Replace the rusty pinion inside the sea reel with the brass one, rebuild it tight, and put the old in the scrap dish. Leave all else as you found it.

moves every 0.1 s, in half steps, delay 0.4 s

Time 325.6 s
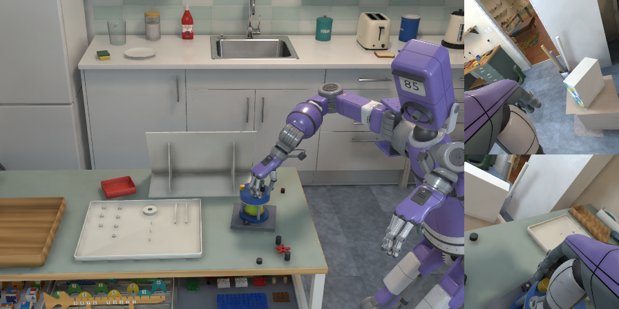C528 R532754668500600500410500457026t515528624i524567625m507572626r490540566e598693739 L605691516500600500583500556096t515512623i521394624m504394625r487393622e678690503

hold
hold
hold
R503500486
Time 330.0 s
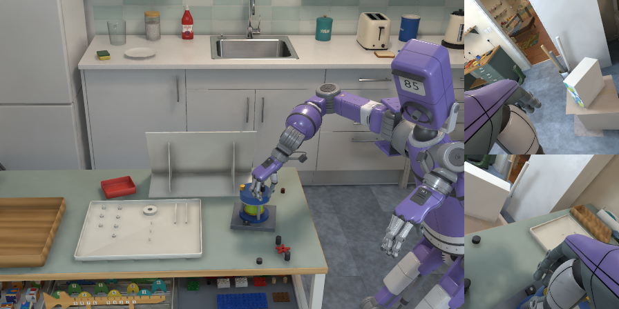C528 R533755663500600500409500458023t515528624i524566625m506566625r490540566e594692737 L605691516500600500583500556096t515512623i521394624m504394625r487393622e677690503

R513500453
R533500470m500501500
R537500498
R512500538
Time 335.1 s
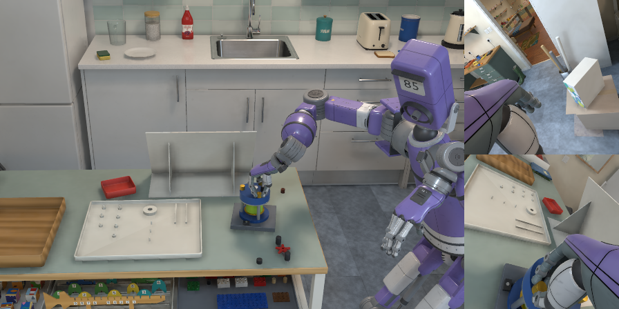C528 R529755666500600500411501545009t513535624i524558625m505560625r490543556e581694724 L605691516500600500583500556096t515512623i521394624m504394625r487393622e678690503

R502476501t502485500i500516500m500515500r500497506
R502454496t502482500i500518500m501518500r500498507
R508434484500494500500t502486500i500513500m501513500r500499505
R517432466500486500500r500500504e495470493
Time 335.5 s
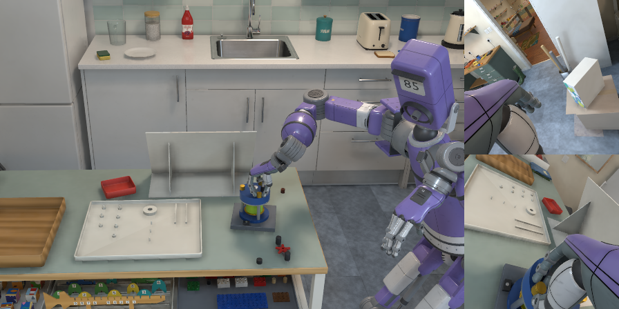C528 R529754666500600500411501545017t512531624i524562625m505564625r490543556e581693724 L605691516500600500583500556096t515512623i521394624m504394625r487393622e678690503

R531456439502476501500m500503500e484476479
R540490415502468501500e473490464
R546512404500464500500e469502460
R548522405498462499500e469508451
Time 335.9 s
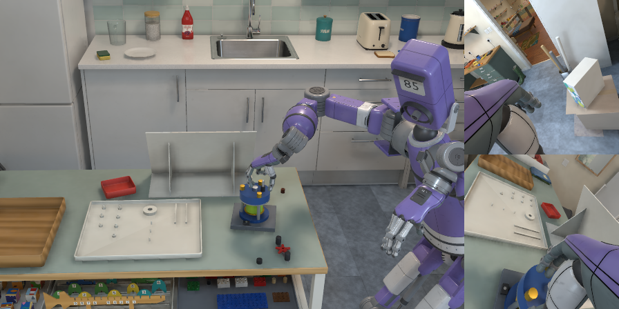C528 R530746665500600500410501544052t514514624i524581625m506581625r490540564e581691724 L605691516500600500583500556096t515512623i521394624m504394625r487393622e678690503

R545532411500462500500e471514456
R541546418500458500500e475520456
R532570436501456498500
R523586454498456499500
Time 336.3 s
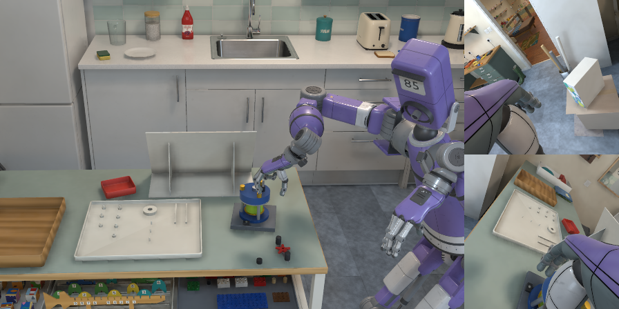C528 R539742647500600500402500520059t515510624i524584625m506584625r490540566e577688718 L605691516500600500583500556096t515512623i521394624m504394625r487393622e677690503

R513598473498462499500
R506596487498470499500e507544504
R502578496e505532503
R500556500499494502500
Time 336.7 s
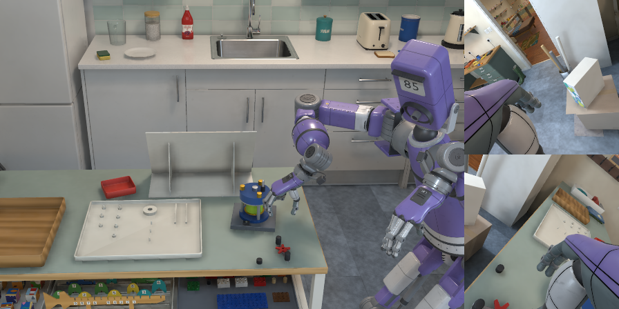C528 R546751633500600501400500494059t515510624i524584625m506584625r490540566e571692709 L605691516500600500583500556096t515512623i521394624m504394625r487393622e678690503

R499532502
R499512502
hold
hold
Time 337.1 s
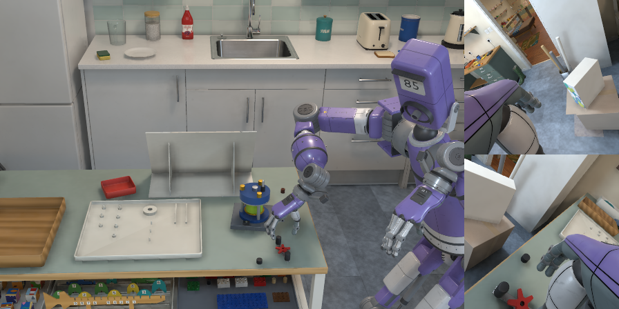C528 R548771629501600500404501473059t515510624i524584625m506584625r490540566e572701709 L605691516500600500583500556096t515512623i521394624m504394625r487393622e677690503

R504516502
R506532505
R506546505
R504546504
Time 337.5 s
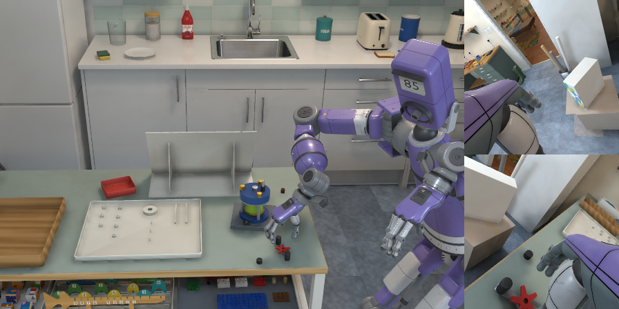C528 R548774629500600500404500472059t515510624i524584625m506584625r490540566e572703708 L605691516500600500583500556096t515512623i521394624m504394625r487393622e677690503

R504540502
R503528499e498508495
R500514500e497500496
hold
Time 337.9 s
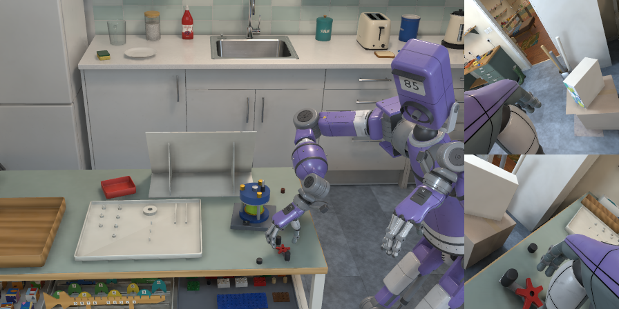C528 R549781630500600500404500473059t515510624i524584625m506584625r490540566e573707708 L605691516500600500583500556096t515512623i521394624m504394625r487393622e677690503

hold
hold
Rt500507500i500494500m500495500
Rt500513500i500488500m500489500
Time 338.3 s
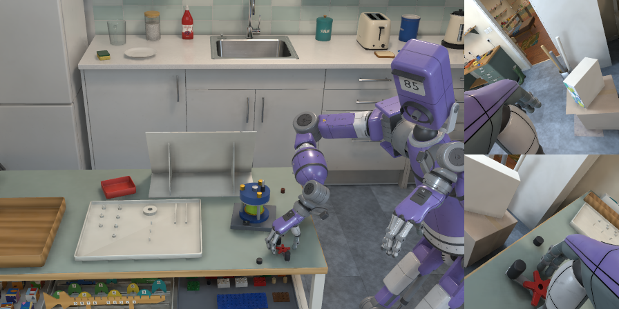C528 R550786630500600500404500473059t515510624i524584625m506584625r490540566e573710707 L605691516500600500583500556096t515512623i521394624m504394625r487393622e677690503

Ri500488500m500488500
Rt500501500i499500500m501500500
Rt500505500i499501500m500500499r500500499
Rt501510499i499499500m500499499r500500497
Rt501511498i500495499m499496499
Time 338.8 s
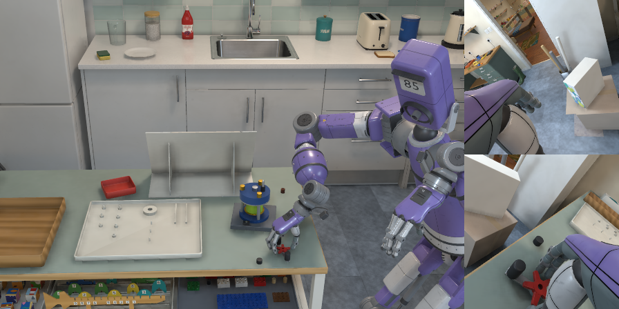C528 R550786630500600500404500473045t515517624i524576625m506578625r490540566e573710707 L605691516500600500583500556096t515512623i521394624m504394625r487393622e677690503

Rt501511498i500493499m499493499r500500497
Ri500493499r500500497
hold
Rm500493499r500500497
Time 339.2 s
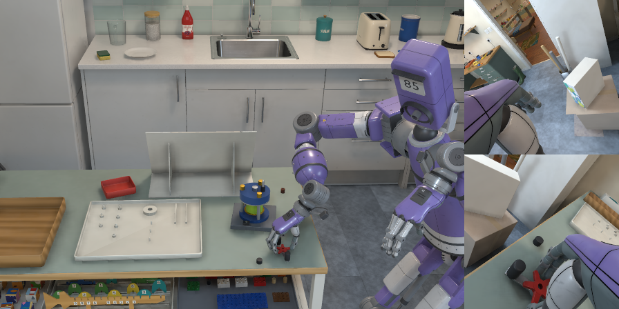C528 R550786630500600500404500473044t515519624i523577626m507578625r490540564e573710707 L605691516500600500583500556096t515512623i521394624m504394625r487393622e677690503

R500488500498494499500r500501497
R500468500498484499500
R498442499500470500500
R500420500501458498500t500511498r500501498
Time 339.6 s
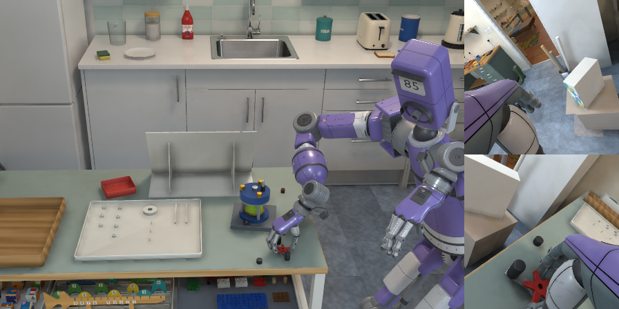C528 R550786630500600500404500473043t516519624i523575625m506577625r490540561e573710707 L605691516500600500583500556096t515512623i521394624m504394625r487393622e677690503

R498404504501450498500e515424546
R496398512500446500500e523420547
R492402521500442500500e531424549
R488408532501438498500
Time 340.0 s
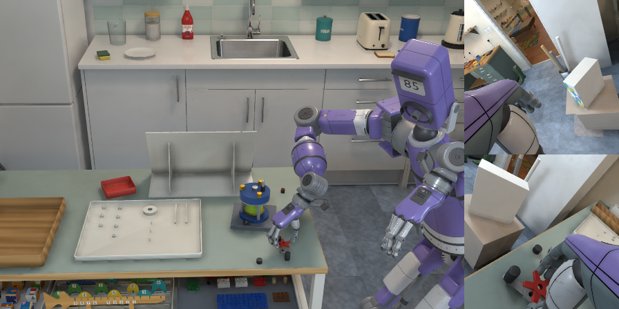C528 R549777630500600500409500459042t516519624i523575625m507577625r490541558e574705711 L605691516500600500583500556096t515512623i521394624m504394625r487393622e677690503

R485420544501440498500
R479434555500444500500
R474450565498446499500
R469462579499446497500
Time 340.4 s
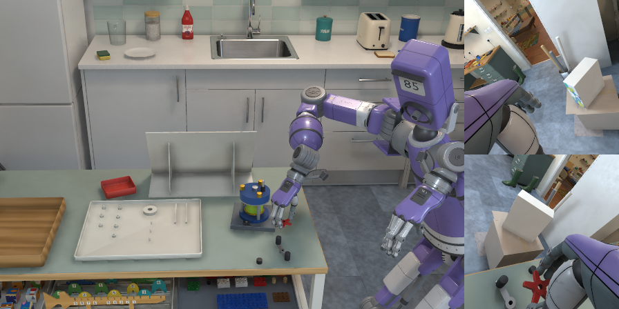C528 R549759632500600500428500430043t515519624i523575625m507577625r490542556e579690721 L605691516500600500583500556096t515512623i521394624m504394625r487393622e677690503

R469474589501446498500
R469480594500446500500
R468484596500444500500
R468490591501440498500e485500486
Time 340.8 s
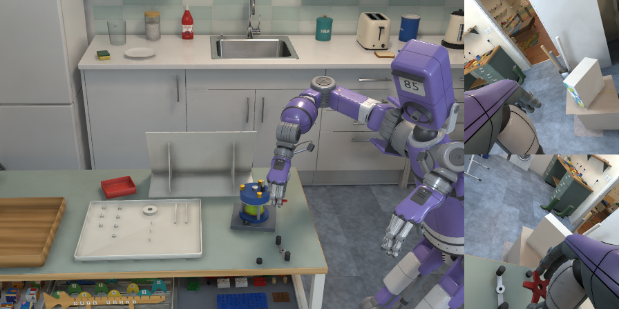C528 R544744645500600500467500406042t515519624i523575625m507577625r490542556e587683730 L605691516500600500583500556096t515512623i521394624m504394625r487393622e678690503

R470494586501436498500e476498477
R477498569500444500500e470496471
R484504550503458499500e476504477
R491500527503476499500e484500483
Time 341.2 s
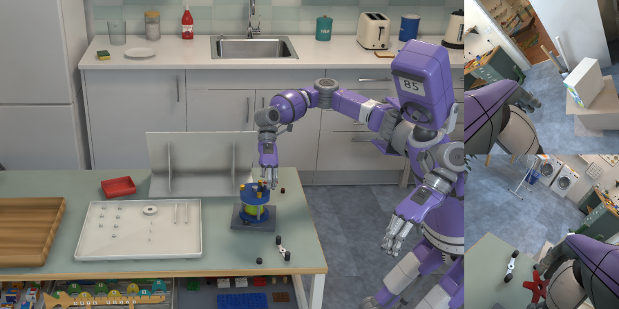C528 R538740662500600499500499400042t515519624i523575625m507577625r490542556e590686733 L605691516500600500583500556096t515512623i521394624m504394625r487393622e678690503

hold
hold
hold
hold
